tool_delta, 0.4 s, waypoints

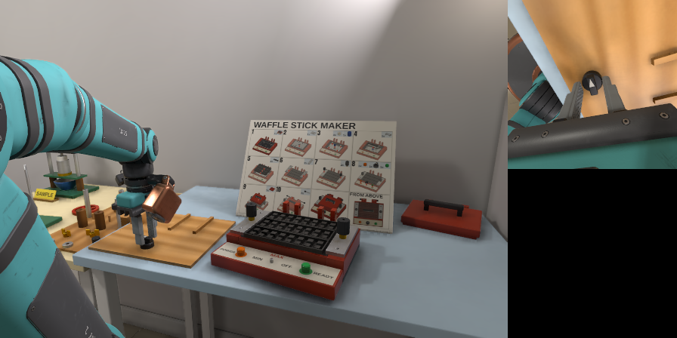R -272 340 714, 0 100 0, 42 0 91, 32. Camera 368, -1 24 97, 100 2 0

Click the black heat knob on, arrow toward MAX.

R500501495500500500468
